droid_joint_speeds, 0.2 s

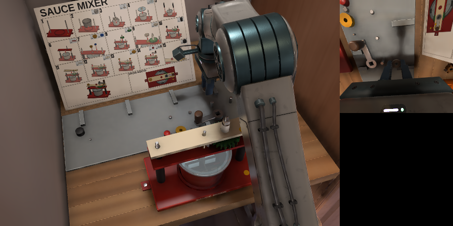R joints 7 38 -13 87 10 57 -103, 610 -155 931, 0 0 -100, 99 -16 0, 22. Torso joints 488. Camera 60 196 1599, 59 -24 -77, -42 -91 -4

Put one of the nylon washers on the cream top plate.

[-0.26, -0.53, -0.05, 0.43, -0.09, 0.09, 0.35, 0.82, -0.001]
